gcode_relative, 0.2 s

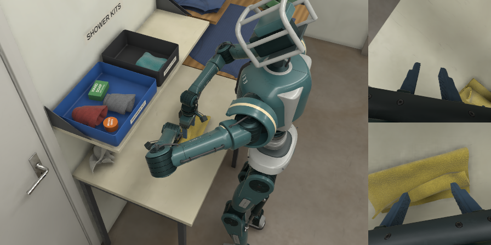R 370 -10 846, -1 1 -100, 0 100 1, 78. L 373 240 899, 15 9 -99, 47 -88 -1, 36. Base. Camera -107 1062 2255, 28 -59 -76, -91 -41 -1

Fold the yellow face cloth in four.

T1 G91 G1 X-14.6 Y16.3 Z-3.4 A0.5 B0.0 C-0.1 S39.7
